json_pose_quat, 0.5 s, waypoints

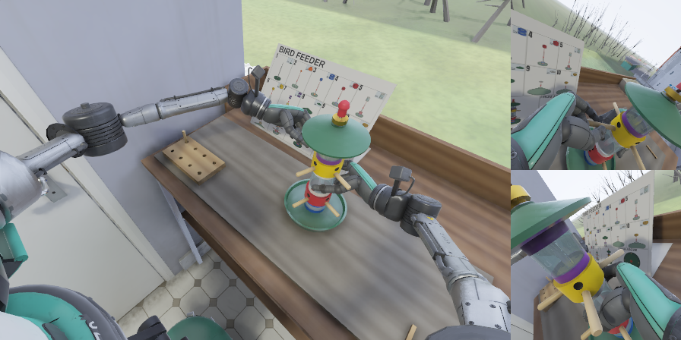R 584 -4 1075, -44 80 -40, 88 48 0, 43, tips 16 18 124, 24 74 125, 7 78 125, -10 43 56, -22 41 51. L 618 60 1132, -29 -86 -41, -95 29 6, 0, tips 20 -39 123, 16 -65 126, 6 -44 75, -10 -40 66, -21 -39 60. Base. Camera 200 -159 1538, 48 47 -74, 69 -73 -1
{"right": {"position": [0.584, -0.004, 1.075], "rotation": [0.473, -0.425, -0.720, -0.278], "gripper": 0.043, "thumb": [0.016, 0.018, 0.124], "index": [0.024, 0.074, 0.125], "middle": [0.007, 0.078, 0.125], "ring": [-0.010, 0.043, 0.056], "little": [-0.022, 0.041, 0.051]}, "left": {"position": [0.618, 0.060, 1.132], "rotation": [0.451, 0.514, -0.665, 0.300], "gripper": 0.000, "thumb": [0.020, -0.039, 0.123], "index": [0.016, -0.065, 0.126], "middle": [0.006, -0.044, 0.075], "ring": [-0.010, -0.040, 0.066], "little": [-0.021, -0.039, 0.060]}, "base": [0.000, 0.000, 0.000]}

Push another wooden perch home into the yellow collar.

{"right": {"position": [0.582, -0.003, 1.075], "rotation": [0.476, -0.425, -0.719, -0.276], "gripper": 0.028, "thumb": [0.020, 0.064, 0.105], "index": [0.022, 0.050, 0.119], "middle": [0.005, 0.055, 0.117], "ring": [-0.010, 0.042, 0.057], "little": [-0.021, 0.040, 0.052]}, "left": {"position": [0.618, 0.062, 1.133], "rotation": [0.450, 0.515, -0.665, 0.301], "gripper": 0.008, "thumb": [0.016, -0.031, 0.124], "index": [0.015, -0.064, 0.126]}}
